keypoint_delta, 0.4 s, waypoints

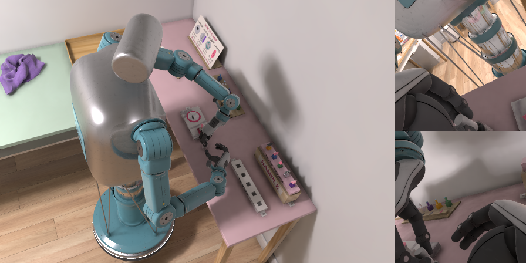R 188 1360 906, -48 38 79, 85 0 52, 43, tips 15 18 124, 24 76 126, 7 75 125. L 158 1353 953, -5 100 -5, 69 7 72, 8, tips 15 -37 124, 24 -59 125, 6 -59 125. Base. Camera 2213, 7 80 59, 100 -9 0

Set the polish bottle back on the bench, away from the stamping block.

R500500500504500502496500498t500500500i500501500m500500500 L501478500494500495505501506t501490497i499505499m499506498 B500500500
